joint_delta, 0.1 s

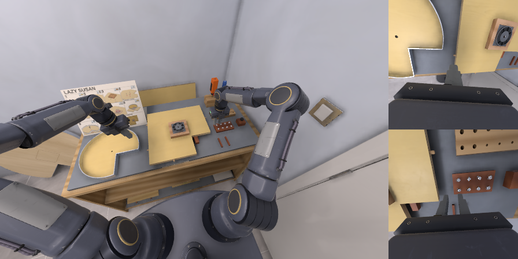R joints 23 45 24 81 -42 62 15, 547 -296 105, 0 0 -100, 2 -100 0, 23. L joints 25 31 32 91 -23 64 15, 494 209 201, 0 -26 -96, 2 -96 26, 0. Torso joints 552. Base. Head -14 52. Camera 46 -18 739, 60 -15 -79, -24 -97 0

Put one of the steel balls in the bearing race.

R521515489502491474484500 L500500500500500500500501 B500500500
